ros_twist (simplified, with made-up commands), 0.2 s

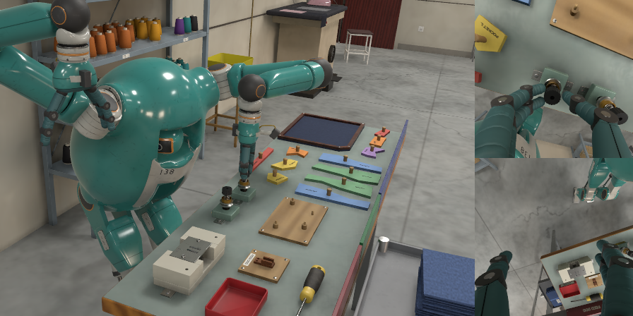R 285 -419 1126, 0 0 -100, 0 100 0, 126, tips 0 -75 146, 12 74 147, -12 74 147. L 379 27 930, 0 -1 -100, 57 -82 1, 26, tips 0 22 146, 12 -21 147, -12 -21 147. Base. Camera 1158 -962 1495, -58 71 -39, 76 65 6

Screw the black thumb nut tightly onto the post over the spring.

right_twist: {linear: {x: 0.000, y: 0.000, z: 0.000}, angular: {x: 0.00, y: 0.00, z: 0.00}}
right_gripper: {position: 0.126}
right_thumb: {thumb_x: 0.000, thumb_y: 0.000, thumb_z: 0.000}
right_index: {index_x: 0.000, index_y: 0.000, index_z: 0.000}
right_middle: {middle_x: 0.000, middle_y: 0.000, middle_z: 0.000}
left_twist: {linear: {x: 0.003, y: 0.002, z: -0.001}, angular: {x: 0.02, y: 0.02, z: 2.10}}
left_gripper: {position: 0.025}
left_thumb: {thumb_x: 0.000, thumb_y: 0.000, thumb_z: 0.000}
left_index: {index_x: 0.000, index_y: 0.000, index_z: 0.000}
left_middle: {middle_x: 0.000, middle_y: 0.000, middle_z: 0.000}
cmd_vel: {linear: {x: 0.000, y: 0.000}, angular: {z: 0.00}}
